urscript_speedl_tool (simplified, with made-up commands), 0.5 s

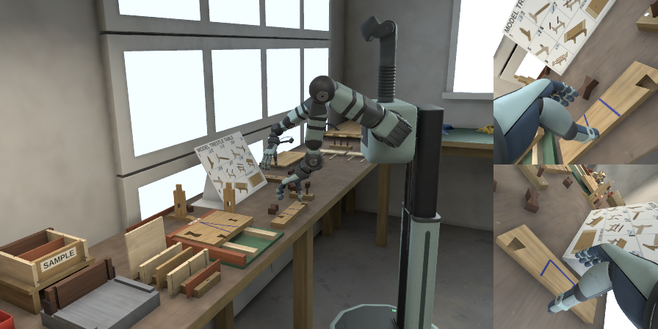R 111 567 2123, 1 100 0, -52 0 -85, 81, tips 12 -10 103, 18 88 105, 3 88 106, -11 89 102. L 157 562 1600, -1 100 0, 88 1 -48, 64, tips 13 -1 104, 18 -78 106, 4 -78 106, -11 -78 102. Base. Camera 642, -1 25 97, 100 4 0

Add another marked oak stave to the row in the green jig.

right: speedl(in_tool([-0.006, 0.001, 0.063, 0.00, 0.00, 0.00]), a=5)
right: rq_move(0)
right: set_thumb([0.000, 0.000, 0.000])
right: set_index([0.000, 0.000, 0.000])
right: set_middle([0.000, 0.000, 0.000])
right: set_ring([0.000, 0.000, 0.000])
left: speedl(in_tool([0.003, -0.001, 0.071, 0.00, 0.00, 0.00]), a=5)
left: rq_move(53)
left: set_thumb([0.000, 0.000, 0.000])
left: set_index([0.000, 0.000, 0.000])
left: set_middle([0.000, 0.000, 0.000])
left: set_ring([0.000, 0.000, 0.000])
set_base([0.000, 0.000, 0.000])
